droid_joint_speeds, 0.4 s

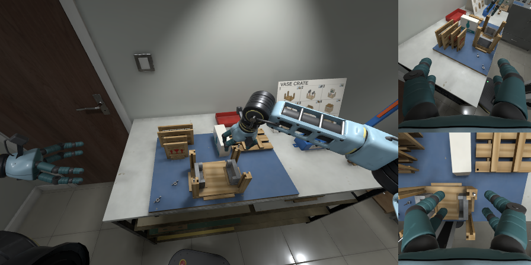R joints 84 35 -85 103 -106 84 -37, 506 -82 206, 24 7 -97, 27 -96 0, 69, tips 18 -43 131, 19 43 131, -19 43 131, -19 -43 131. L joints -39 38 64 113 -65 92 -147, 318 424 258, 52 -69 -50, -75 -65 12, 112, tips 19 66 131, 19 -66 131, -19 -66 131, -19 66 131. Torso joints 822. Base. Camera 131 13 643, 68 10 -72, 14 -99 0

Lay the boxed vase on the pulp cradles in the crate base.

[-0.13, -0.51, -0.06, -0.97, -0.19, -0.43, -0.43, 0.38, 0.000, 0.000, 0.000, 0.000, 0.000, 0.000, 0.000, 0.000, 0.000, 0.000, 0.000, 0.000, 0.00, -0.01, 0.01, 0.01, 0.00, 0.00, 0.00, 0.00, 0.000, 0.000, 0.000, 0.000, 0.000, 0.000, 0.000, 0.000, 0.000, 0.000, 0.000, 0.000, 0.000, 0.000, 0.000, 0.000]
